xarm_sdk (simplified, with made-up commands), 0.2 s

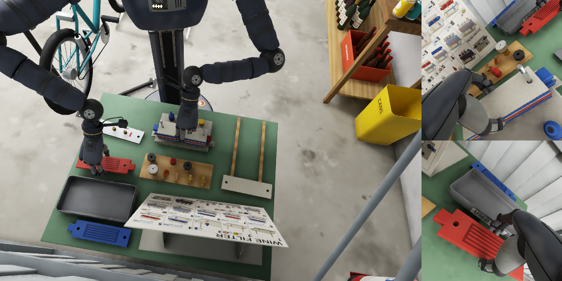R 496 -311 839, 0 0 -100, 95 -32 0, 50, tips 15 14 124, 24 79 125, 6 79 125, -10 42 56, -22 42 51. L 432 -7 876, 1 1 -100, -93 38 -1, 51, tips 16 -13 124, 24 -79 125, 6 -79 125, -10 -43 56, -22 -41 51. Camera 892 -66 1751, -41 16 -90, 21 97 8
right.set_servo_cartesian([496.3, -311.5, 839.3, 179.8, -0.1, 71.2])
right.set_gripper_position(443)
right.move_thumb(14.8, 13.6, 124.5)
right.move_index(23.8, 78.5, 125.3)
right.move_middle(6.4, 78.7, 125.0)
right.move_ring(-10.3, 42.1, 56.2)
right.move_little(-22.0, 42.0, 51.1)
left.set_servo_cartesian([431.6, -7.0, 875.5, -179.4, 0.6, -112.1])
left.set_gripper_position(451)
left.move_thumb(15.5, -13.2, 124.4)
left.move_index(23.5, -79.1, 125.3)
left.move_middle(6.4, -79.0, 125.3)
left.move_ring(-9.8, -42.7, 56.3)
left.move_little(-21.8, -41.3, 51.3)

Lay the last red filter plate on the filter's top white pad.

right.set_servo_cartesian([496.2, -311.5, 839.5, 179.8, -0.1, 71.2])
right.set_gripper_position(315)
right.move_thumb(17.0, 45.5, 117.4)
right.move_index(22.6, 63.0, 122.5)
right.move_middle(5.4, 63.1, 121.0)
right.move_ring(-10.5, 42.3, 56.1)
right.move_little(-21.3, 41.1, 51.7)
left.set_servo_cartesian([431.4, -6.8, 875.4, -179.5, 0.6, -112.1])
left.set_gripper_position(476)
left.move_thumb(15.5, -11.0, 124.4)
left.move_index(23.6, -81.1, 125.3)
left.move_middle(6.4, -80.9, 125.3)
left.move_ring(-9.9, -42.9, 56.1)
left.move_little(-21.0, -40.5, 52.3)
